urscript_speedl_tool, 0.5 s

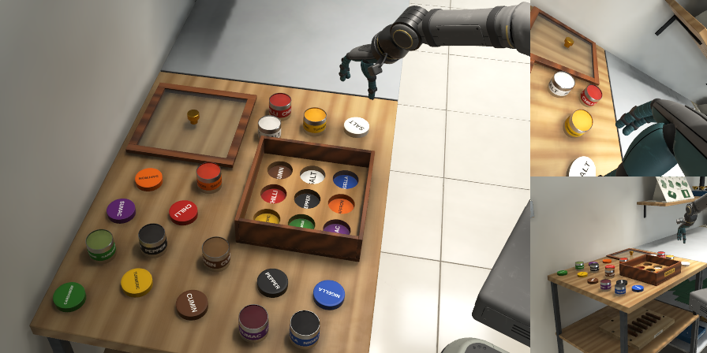R 189 902 1144, 0 100 -1, -61 1 79, 69, tips 13 -1 105, 18 80 106, 3 80 105. Base. Camera 1887, 0 72 70, 100 1 0

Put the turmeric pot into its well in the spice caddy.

speedl(in_tool([0.058, 0.126, 0.132, 0.00, 0.00, 0.24]), a=5)
rq_move(38)
set_thumb([0.000, 0.000, 0.000])
set_index([0.000, 0.000, 0.000])
set_middle([0.000, 0.000, 0.000])
set_base([0.000, 0.000, 0.000])
